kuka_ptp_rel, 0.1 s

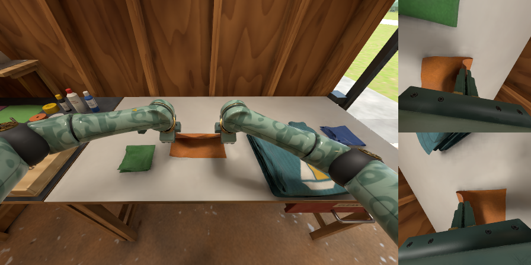R joints 76 25 -71 96 72 -103 6, 613 -102 893, 53 0 -85, -85 0 -53, 3. L joints 90 28 -91 94 76 -87 7, 621 112 888, 52 -1 -85, 85 1 52, 2. Torso joints 268. Base. Head 0 43. Camera 179 0 1308, 73 0 -68, 0 -100 0

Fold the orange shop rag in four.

R: PTP_REL {A1 -0.92, A2 0.67, A3 -0.57, A4 2.16, A5 -1.82, A6 -0.12, A7 1.63}
R: GRIP(0.0)
L: PTP_REL {A1 -0.61, A2 0.57, A3 -0.49, A4 1.99, A5 -1.78, A6 -0.42, A7 1.95}
L: GRIP(1.6)
